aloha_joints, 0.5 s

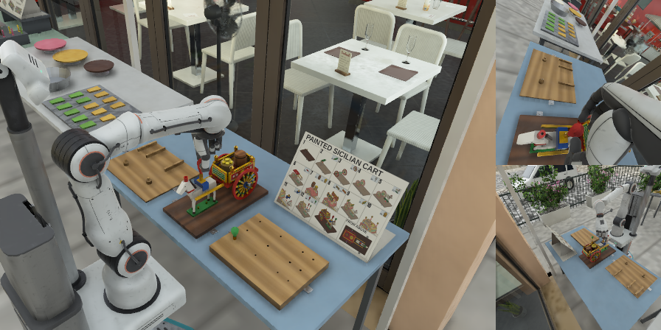R joints -2 -15 117 10 75 -90, 450 123 193, -5 -5 -100, 50 86 -7, 20, tips 24 37 154, 24 95 156, 9 62 102, -14 57 90, -30 55 80. Torso joints 386. Base. Camera -287 -797 1048, 59 56 -59, 71 -71 3
[-0.029, -0.264, 2.044, 0.182, 1.314, -1.564, 0.15, 0.024, 0.037, 0.154, 0.024, 0.095, 0.156, 0.009, 0.062, 0.102, -0.014, 0.057, 0.090, -0.030, 0.055, 0.080, 0.386, 0.000, 0.000, 0.000]

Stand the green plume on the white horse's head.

[0.123, -0.276, 1.929, 0.108, 1.572, -1.771, 0.15, 0.024, 0.037, 0.154, 0.024, 0.095, 0.156, 0.009, 0.062, 0.105, -0.014, 0.057, 0.094, -0.030, 0.055, 0.084, 0.386, 0.000, 0.000, 0.000]
